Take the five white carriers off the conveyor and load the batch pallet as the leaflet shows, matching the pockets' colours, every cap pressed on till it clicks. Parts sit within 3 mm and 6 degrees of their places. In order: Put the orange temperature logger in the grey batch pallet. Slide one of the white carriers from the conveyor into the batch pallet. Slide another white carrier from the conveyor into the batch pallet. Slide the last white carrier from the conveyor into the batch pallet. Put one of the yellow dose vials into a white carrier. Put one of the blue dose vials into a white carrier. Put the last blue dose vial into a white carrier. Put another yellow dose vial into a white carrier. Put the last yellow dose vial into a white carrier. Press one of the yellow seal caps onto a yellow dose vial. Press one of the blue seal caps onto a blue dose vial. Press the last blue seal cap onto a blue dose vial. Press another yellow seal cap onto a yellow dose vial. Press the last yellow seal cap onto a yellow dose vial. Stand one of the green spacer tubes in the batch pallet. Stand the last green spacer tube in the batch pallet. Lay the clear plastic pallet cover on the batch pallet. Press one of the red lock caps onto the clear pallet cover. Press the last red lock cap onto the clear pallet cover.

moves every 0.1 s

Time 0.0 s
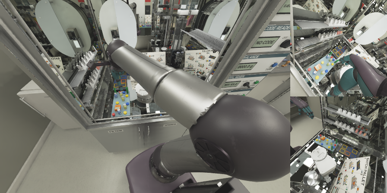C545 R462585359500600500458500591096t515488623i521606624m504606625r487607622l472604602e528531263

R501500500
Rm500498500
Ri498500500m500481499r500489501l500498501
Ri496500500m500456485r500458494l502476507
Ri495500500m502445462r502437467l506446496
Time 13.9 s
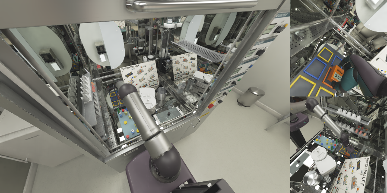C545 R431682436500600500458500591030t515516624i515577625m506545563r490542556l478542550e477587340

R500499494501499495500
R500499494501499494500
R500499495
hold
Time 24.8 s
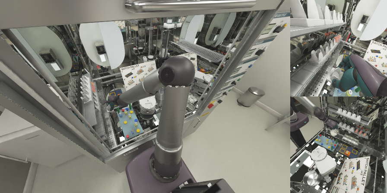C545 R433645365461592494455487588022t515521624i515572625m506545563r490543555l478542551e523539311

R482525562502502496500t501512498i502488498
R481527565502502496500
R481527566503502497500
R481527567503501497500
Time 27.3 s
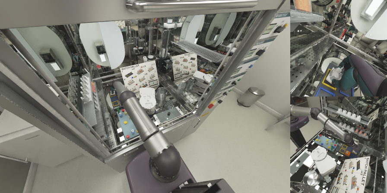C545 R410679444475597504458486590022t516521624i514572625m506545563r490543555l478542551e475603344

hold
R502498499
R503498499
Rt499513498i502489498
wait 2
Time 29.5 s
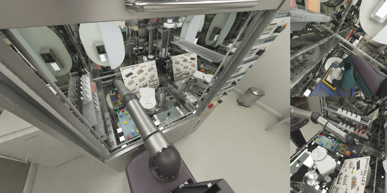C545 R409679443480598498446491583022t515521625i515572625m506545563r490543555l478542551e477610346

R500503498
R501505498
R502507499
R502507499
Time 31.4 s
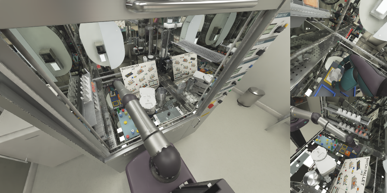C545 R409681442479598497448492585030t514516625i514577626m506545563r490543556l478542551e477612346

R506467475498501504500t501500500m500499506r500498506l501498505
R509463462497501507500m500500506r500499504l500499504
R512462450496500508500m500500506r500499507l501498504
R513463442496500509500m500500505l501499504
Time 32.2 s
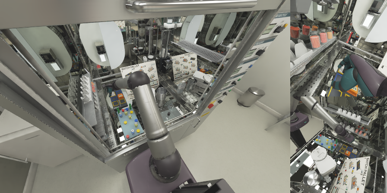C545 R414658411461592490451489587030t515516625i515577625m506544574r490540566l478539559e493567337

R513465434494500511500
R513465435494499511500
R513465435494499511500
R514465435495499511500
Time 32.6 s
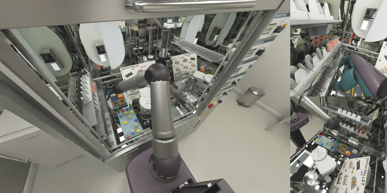C545 R417648393452587486452488587030t515516625i515577625m506544574r490540566l478539560e512556333

R514465435495500511500
R513465437495500511500
R512466439495500510500
R511470449496499509500
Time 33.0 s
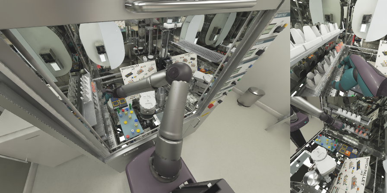C545 R420638373443580482454487588030t515516625i515577625m506544574r490540566l478539560e532554330

R508477461497499507500e537505495
R506485475
R503492486498500503500
hold
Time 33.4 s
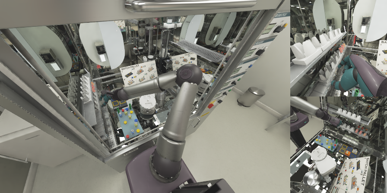C545 R422631363438576480455486588030t515516625i515577625m506544574r490540566l478539560e542554329

hold
hold
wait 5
R500500500
hold
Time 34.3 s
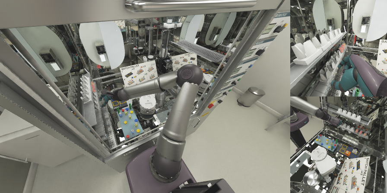C545 R422631363438575479455487588030t515516625i515577625m506544574r490540566l478539560e543555329

hold
hold
R500500499
R495501497
R488504494
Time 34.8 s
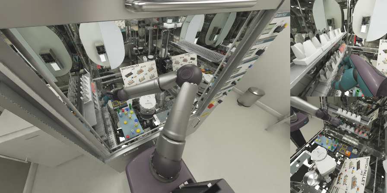C545 R422632363438575479455487588030t515516625i515577625m506544574r490540566l478539560e542555330

R477508490
R467512486
R466515485
R471515486
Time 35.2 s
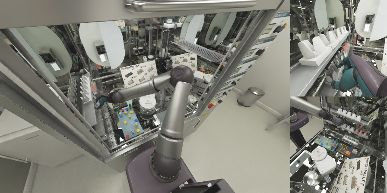C545 R413635360438575479455487588030t515516625i515577625m506544574r490540566l478539560e537560336

R480513489
R488510491
hold
hold
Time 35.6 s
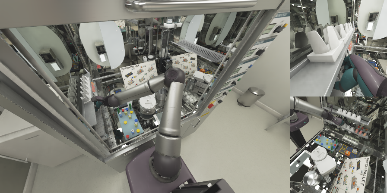C545 R407639357438575479455487588029t515516625i515577625m506544574r490540566l478539560e533565341

hold
R500500499i501500500
R500500499
hold
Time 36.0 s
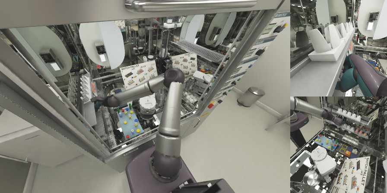C545 R407639357437575479455487588029t515516625i515577625m506544574r490540566l478539560e532566342

hold
R501500499t500506500i500495500
R501500498
Rt500506500
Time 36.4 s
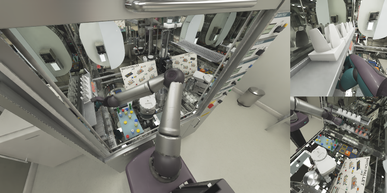C545 R407639357437575479455487588026t515519625i516575625m506544574r490540566l478539560e532566342

Rt500502499i500499500
Rt500506499i500494499m500500499r500500499l501500499
Rt500510498i501489498m500500497r500500497l501500497
hold
Rt501511498i501488498m500500497r500500497l501500497
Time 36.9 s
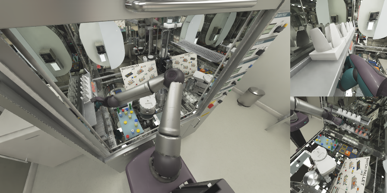C545 R407639356438575479455487588022t515521624i515573625m506544572r490540563l479539557e532566342

R501498499m500500497r500500497l501501497
R500495499t501511498m500500497
R500492499t500512498m500500497r500500497l500500498
R506491502m500500497r500501497l500500498
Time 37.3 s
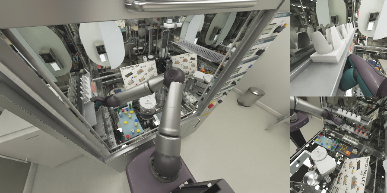C545 R407638356438575479455487588022t515521625i515573625m506544568r490540560l479539554e532565341

R514492505m500500497l500500498
R523493510e521495492
R528495512501500500500t502512498m500500497r500501498l500501498e523495491
R528500512502500497500
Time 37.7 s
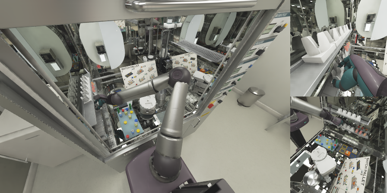C545 R412636359438575479455487588022t514521625i515573625m506544565r490541558l479540552e537563338

R525504510504501494500
R521508508505501491500m500501499r500501499l500501499
R520510507505502489500
R520512508506502488500
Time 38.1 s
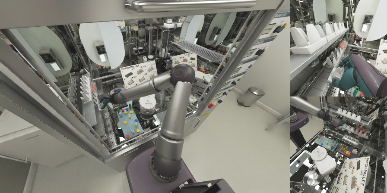C545 R419639362443581484455486588022t516522625i515572625m506545563r490542556l478541551e537556332

R520512508506502488500
R523507509507502487500t499511498r499501499
R524500511507502486500
R519497514506500489500
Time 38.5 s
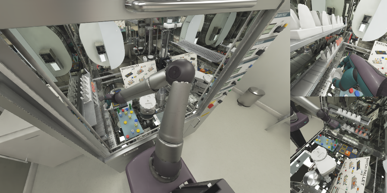C545 R428642366457590491454487588021t515522625i515572625m506545563r490543556l478541551e530547323

R511499519504498493500
R504506532503494496500
R501514545502492497500
R499519557503491497500
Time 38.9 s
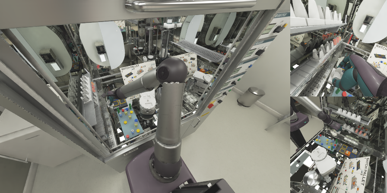C545 R429645377462592492449487585021t515522625i515572625m506545563r489543556l478541551e522544320

R498522563503492496500
R498523566503495496500
R498523566503498496500e458528526
R498524567503502496500
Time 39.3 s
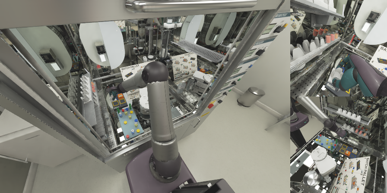C545 R428652397466594492443487581021t515522625i515572625m506545563r489543556l478541551e509551327

R498524567503505496500
R498524567503507496500
R498523567503507496500
R498523567503508497500
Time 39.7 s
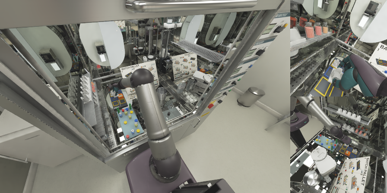C545 R428660419470595496448487584021t515522625i515572625m506545563r489543556l478541551e497563335

R498523567503508497500
R497525566503508497500
R497526563503508497500
R497529557503507497500
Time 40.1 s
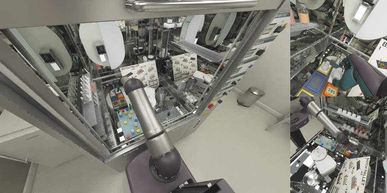C545 R427668440473596500454487588021t515522625i515572625m506545563r489543556l478541551e486580342

R498532547503506498500
R499531532
R500526518
R501517508501502500500
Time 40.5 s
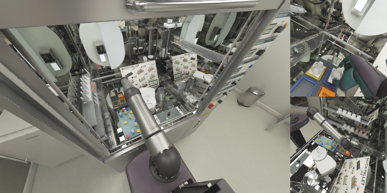C545 R426677449475597503457486589021t515522625i515572625m506545563r489543556l478541551e482599347

hold
hold
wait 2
R502499499
hold
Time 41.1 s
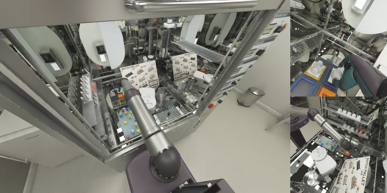C545 R426679451475597504458486590021t515522625i515572625m506545563r489543556l478541551e482601347

hold
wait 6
R500498498499500500500
R498498497498500499500
R496498497496500499500
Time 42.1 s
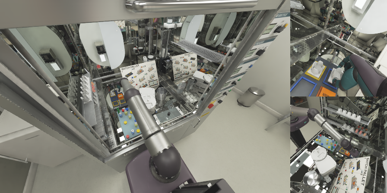C545 R426679450476597503458487590021t515522625i515572625m506545563r489543556l478541551e481602347

R495499498496500499500
hold
hold
hold
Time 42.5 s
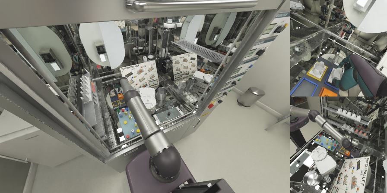C545 R424679450476597499458490590021t515522625i515572625m506545563r489543556l478541551e481605347

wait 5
R501499498
R501501498499501501500
R501506498
R501511499t502511498
R501512499500500500500
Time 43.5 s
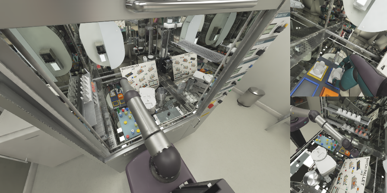C545 R424680450476597499459491591021t515522625i515572625m506545563r489543556l478541551e481606348

R501510499
R501506499
hold
R501502499
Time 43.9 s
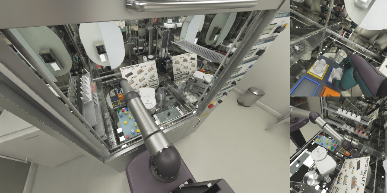C545 R424683450476597499459491591021t515522625i515572625m506545563r489543556l478541551e481608348

hold
hold
hold
hold
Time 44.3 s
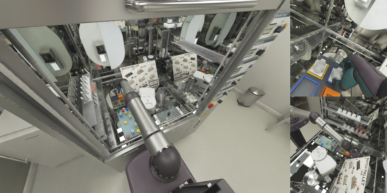C545 R424684450476597499459491591021t515522625i515572625m506545563r489543556l478541551e481608348

hold
Rt500505499i500494499
R501498499t501500500i500499500
Rt500498500i500502500
R502497498t500496500i500504500
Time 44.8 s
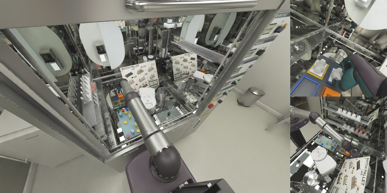C545 R424684450476597499459491591024t515520625i515573625m506545563r489543556l478541551e481608348

R502491498t500496500i500505500
R501484495500500501500t500496500i500503500m500500501r500500501l500500501
R500473486500501503500t500498500m500499505r500499504l500499504
R500464473499502505500m500500506r501497505l501497504e497443485
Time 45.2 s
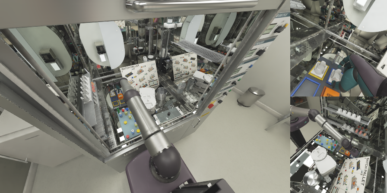C545 R424679448474597499460490591029t515516625i515577625m506544566r490542558l478541553e481603347

R499459459498502507500m500500506r500498506l501499504
R498459449497503509500m500500506r500500504
R497461442497503510500m500499505r500500504l500500502
R496463438497503510500r500500502l500500502
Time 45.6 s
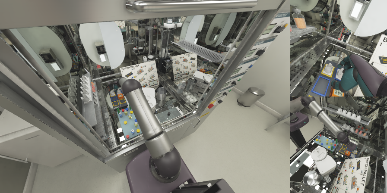C545 R422666433465594498464489593029t515516625i515577625m506544573r490540564l478540556e483580340

R496464437496503510500r500500502
R496464437496502510500m500500501r500500502l501500502
R496464437496502511500
R497464438496502511500
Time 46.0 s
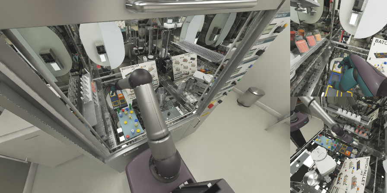C545 R420655414454589496468488594029t515516625i515577625m506544574r490540566l479539559e495562334

R497464438496501511500l500500501
R497464438496498511500
R496463438497495511500
R496463439497491511500
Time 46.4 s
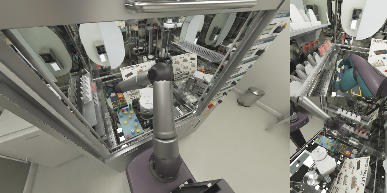C545 R418644394444583492468488594029t515516625i515577625m506544574r490540566l478539559e515555333

R496464442497488510500
R496467446497487510500
R497473457497488508500
R498481469498490506500
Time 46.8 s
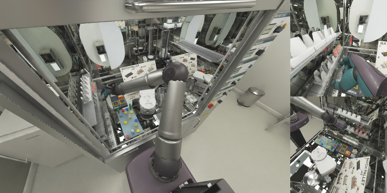C545 R417634380439577483459487590029t515516625i515577625m506544574r490540566l478539559e529554331

R499488482
R500494490499496502500
hold
R501499498
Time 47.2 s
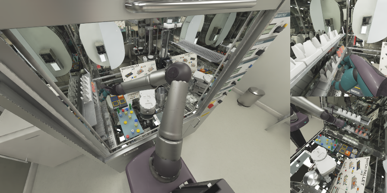C545 R416631375438575479454487588029t515516625i515577625m506544574r490540566l478539559e532553330

hold
hold
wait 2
R495501498
R488504495
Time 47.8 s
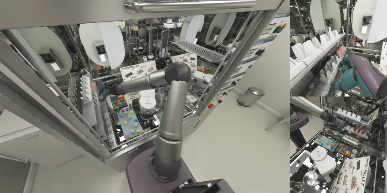C545 R416632375437575479454487588029t515516625i515577625m506544574r490540566l478539559e532553330

R476509491500501501500
R466513487e488527527
R466515486e487530529
R471515487e487528525
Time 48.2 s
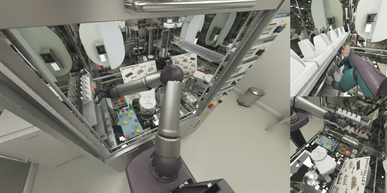C545 R406636371437575479455487588029t515516625i515577625m506544574r490540566l478539559e528560337

R480512490e491523520
R488510492
R494506495
hold
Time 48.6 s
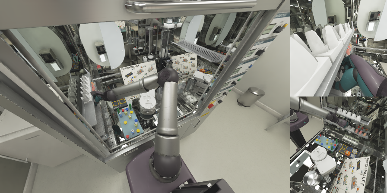C545 R402639369437575479455487588029t515516625i515577625m506544574r490540566l478539559e526566342

hold
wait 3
Ri500501500
R500500499
R500501499
